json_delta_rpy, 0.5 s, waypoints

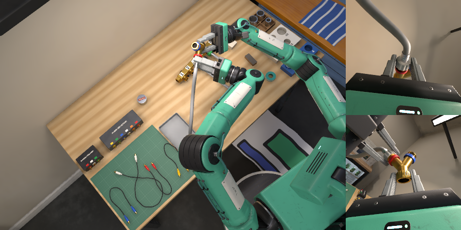R 686 -4 1339, -3 94 35, 48 -29 82, 33. L 634 52 1351, 86 51 5, -6 0 100, 33. Camera 150 370 2332, 35 -12 -93, -57 -82 -11

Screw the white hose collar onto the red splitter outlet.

{"right": {"position": {"x": 0.3, "y": 0.4, "z": -0.8}, "rotation": {"roll": -0.4, "pitch": -0.1, "yaw": -0.2}, "grip": 0.00}, "left": {"position": {"x": -0.6, "y": -0.7, "z": 1.2}, "rotation": {"roll": -0.3, "pitch": 0.4, "yaw": 0.0}, "grip": 0.45}}
